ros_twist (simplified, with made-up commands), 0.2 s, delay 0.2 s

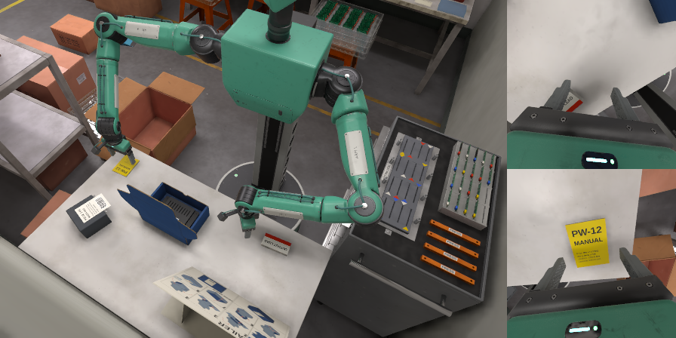R 384 -549 58, 0 -1 -100, 0 -100 1, 97. L 467 92 98, 1 0 -100, -81 -58 -1, 73. Base. Camera 955 277 1249, -53 -19 -82, -41 91 5

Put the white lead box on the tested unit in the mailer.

right_twist: {linear: {x: 0.000, y: 0.000, z: 0.000}, angular: {x: 0.00, y: 0.00, z: 0.00}}
right_gripper: {position: 0.097}
left_twist: {linear: {x: -0.023, y: 0.142, z: -0.039}, angular: {x: 0.05, y: 0.00, z: -0.68}}
left_gripper: {position: 0.073}
cmd_vel: {linear: {x: 0.000, y: 0.000}, angular: {z: 0.00}}
